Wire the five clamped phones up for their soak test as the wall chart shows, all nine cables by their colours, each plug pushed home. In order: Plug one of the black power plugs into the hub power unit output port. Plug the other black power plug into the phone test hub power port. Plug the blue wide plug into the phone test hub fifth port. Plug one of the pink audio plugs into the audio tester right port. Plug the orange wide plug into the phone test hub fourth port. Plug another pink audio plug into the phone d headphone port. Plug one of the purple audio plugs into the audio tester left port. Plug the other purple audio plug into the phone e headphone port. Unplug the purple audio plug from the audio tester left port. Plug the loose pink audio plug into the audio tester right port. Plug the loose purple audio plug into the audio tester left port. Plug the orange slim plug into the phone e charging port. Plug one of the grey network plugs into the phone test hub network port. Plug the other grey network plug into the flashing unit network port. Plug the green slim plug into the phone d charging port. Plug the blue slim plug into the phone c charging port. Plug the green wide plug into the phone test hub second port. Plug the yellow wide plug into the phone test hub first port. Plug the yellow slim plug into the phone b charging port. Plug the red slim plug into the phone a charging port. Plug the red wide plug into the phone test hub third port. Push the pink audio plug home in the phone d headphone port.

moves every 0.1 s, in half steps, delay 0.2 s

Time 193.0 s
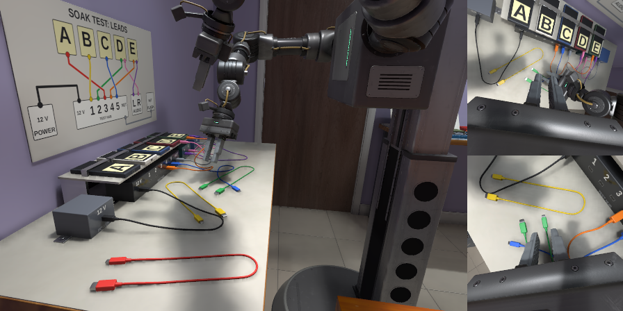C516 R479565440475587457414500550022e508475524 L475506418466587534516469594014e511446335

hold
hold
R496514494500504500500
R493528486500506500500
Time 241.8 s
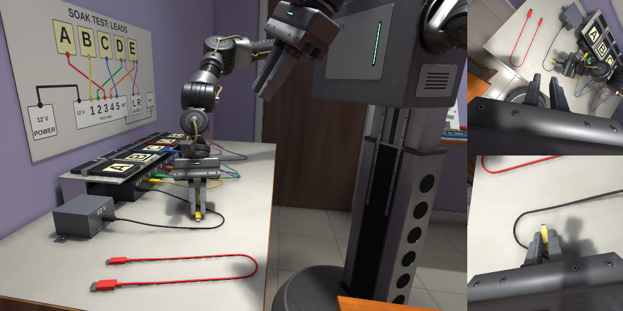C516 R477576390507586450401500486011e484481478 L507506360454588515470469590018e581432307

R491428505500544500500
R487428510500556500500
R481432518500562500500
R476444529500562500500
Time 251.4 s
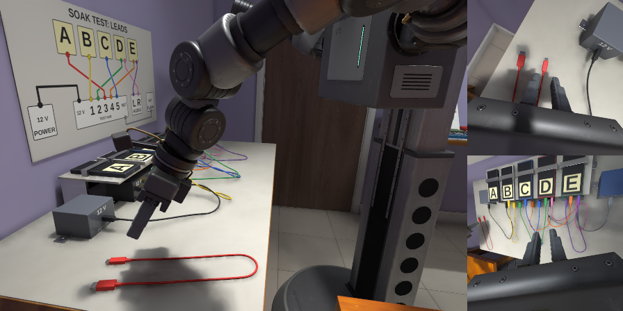C516 R478506502463587468492531595017e523438581 L454566352451587495489500599022e529469323

hold
hold
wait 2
L490512498
L482528496
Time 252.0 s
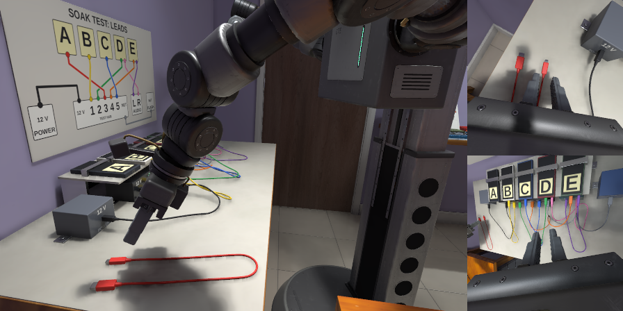C516 R478506502463587468492531595017e523439581 L453566352450587495489500599022e528470323

L475540498
L475542498
L478534499
L486526498
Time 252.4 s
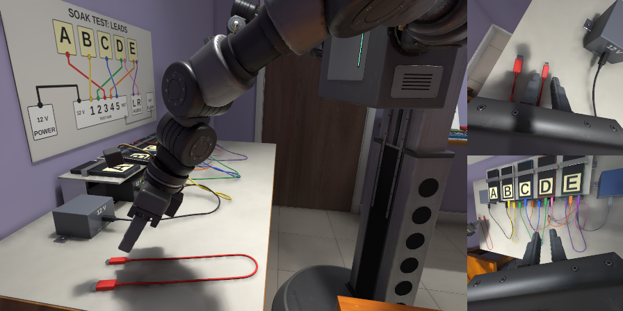C516 R478506502463587468492531595017e523438581 L450572351450587495489500599022e526475327

L491518500
L492514499
hold
hold
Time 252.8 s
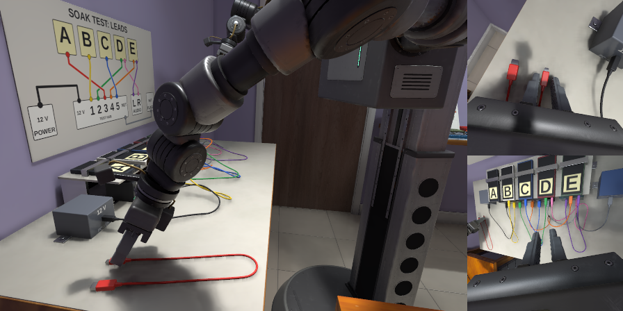C516 R478505502463587468492531595017e523438581 L447577351450587495489500599022e524479329

hold
hold
L501500498500500500479
L500500500
L500500500
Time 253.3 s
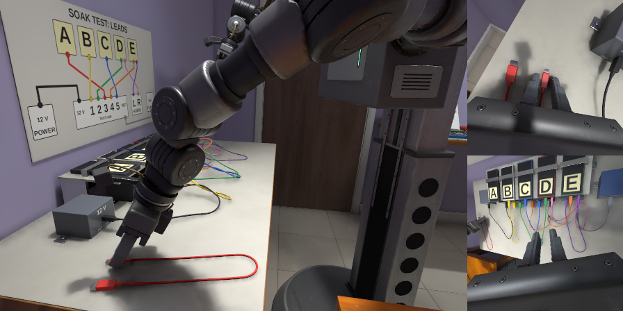C516 R478505502463587468492531595017e523439581 L446577351450587495489500599022e524479329

hold
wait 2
L500494500
L500484500
L500468500
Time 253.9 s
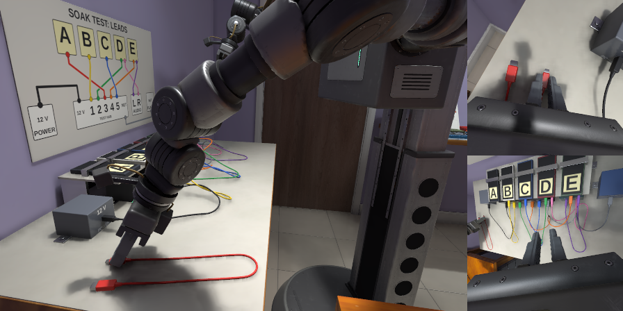C516 R478506502463587468492531595017e523439581 L446578351450587495489500599011e524479329

L501452503
L501432507500502500500e504450491
L501412512500506500500
L499406532500510500500
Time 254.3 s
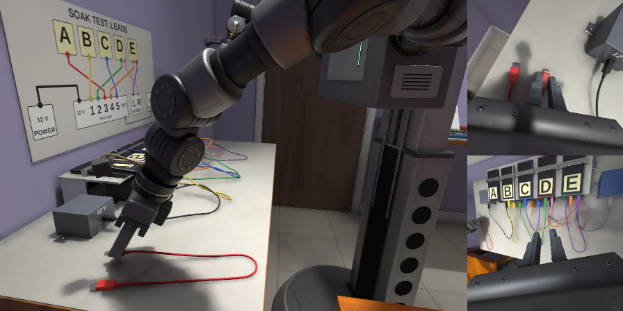C516 R478506502463587468492531595017e523439581 L446570351450586495489500599011e525473327

L497418560501512498500
L494442587499514497500
L494470602498516499500
L494490613500516500500
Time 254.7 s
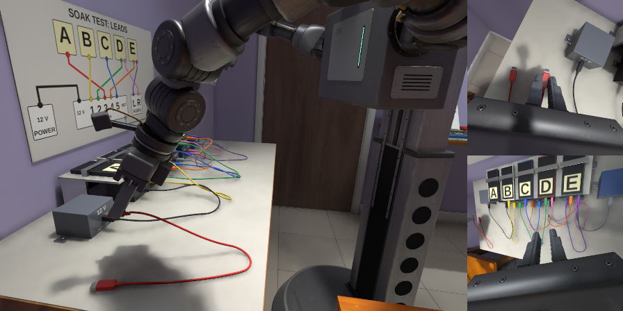C516 R478505502463587468492531595017e523439581 L446553360450587498496500600011e524462329

L495498614500516500500e461494559
L497500615500514500500e460494565
L498500613500514500500e461498568
L496504612502514501500e462504571
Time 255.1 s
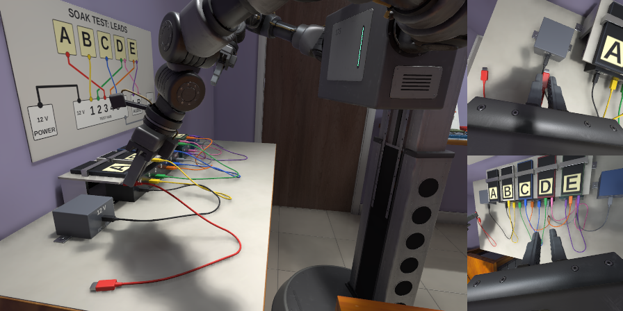C516 R478505502463587468492531595017e523438581 L445551382450587503507500600011e516461341

L492508606500512500500e466510572
L492514588500508500500e471516566
L491520560e481518548
L492522534502502501500
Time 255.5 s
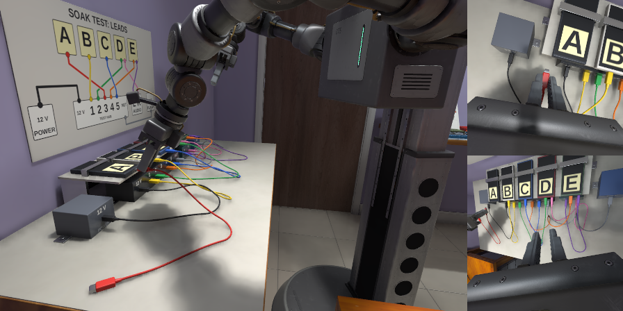C516 R478506502463587468492531595017e523439581 L444552404451587508516500599011e509463355

L492522514
L494518504
L496510500
hold
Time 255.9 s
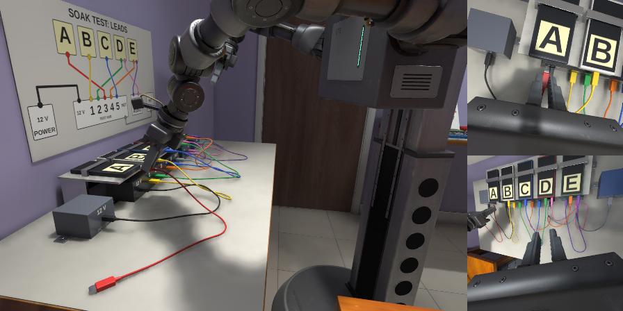C516 R478505502463587468492531595017e523439581 L442557410451587509517500599011e507466359

hold
hold
L496498498
L490498498
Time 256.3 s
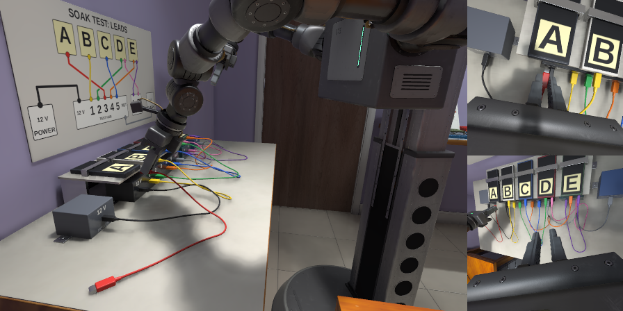C516 R478506502463587468492531595017e523439581 L442557410451587509517500599011e507467360

L487500501
L488500503
L486500502
L486500502
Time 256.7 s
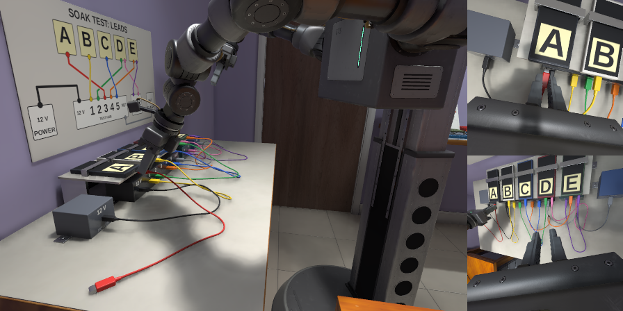C516 R478506502463587468492531595017e523439581 L440557410451587509517500599011e507467361

L485500504
L483498503497500501500
L479500504499500502500
L474500504
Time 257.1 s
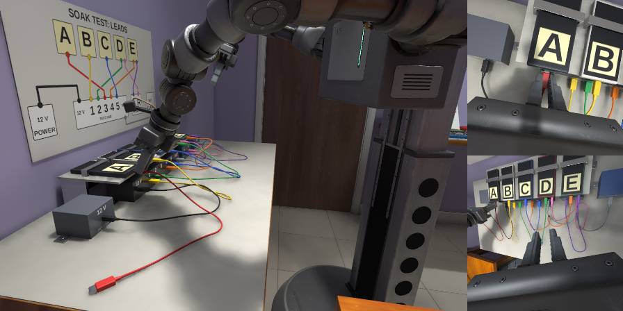C516 R479505502463587468492531595017e523439581 L438557410452587508517500599011e506467363

hold
R496502500 L481500504
hold
hold
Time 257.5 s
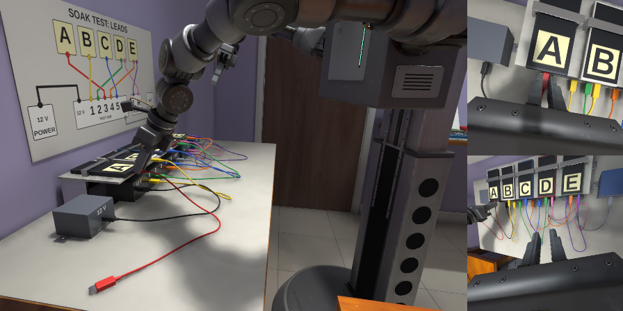C516 R479505502463587468492531595017e523439581 L437557411452588508517500599011e506468364

L490500502
L498500499500500504510
L500498500500500504506
L500498500
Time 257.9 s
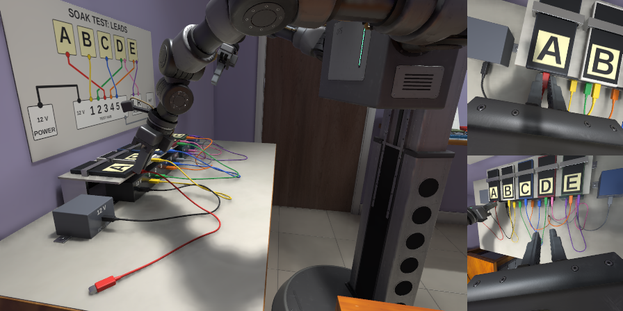C516 R478505502463587468492531595017e523439581 L437557411452587508517501599015e506468364

L503500499
L505498498
L508488497
L514474493500500500508
